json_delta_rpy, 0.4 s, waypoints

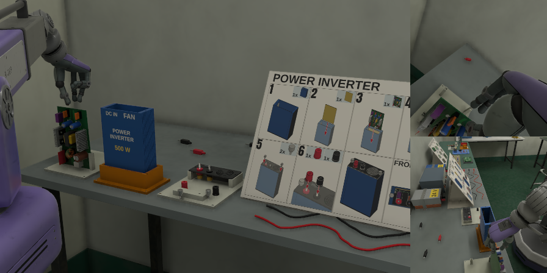R 833 166 197, -1 -1 -100, 94 -34 0, 20, tips 15 30 122, 23 65 123, 6 65 123, -8 31 78, -18 32 70. Base. Camera -546 -453 535, 94 18 -29, 18 -98 -2

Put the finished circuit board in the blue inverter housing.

{"arm": {"position": {"x": 1.4, "y": 4.4, "z": -31.4}, "rotation": {"roll": 0.2, "pitch": -0.1, "yaw": 0.0}, "thumb": {"thumb_x": 0.1, "thumb_y": 0.4, "thumb_z": -0.1}, "index": {"index_x": 0.0, "index_y": 0.2, "index_z": -0.3}, "middle": {"middle_x": 0.0, "middle_y": 0.1, "middle_z": 0.0}, "ring": {"ring_x": 0.0, "ring_y": -0.1, "ring_z": -0.6}, "little": {"little_x": 0.2, "little_y": 0.3, "little_z": 0.7}}}
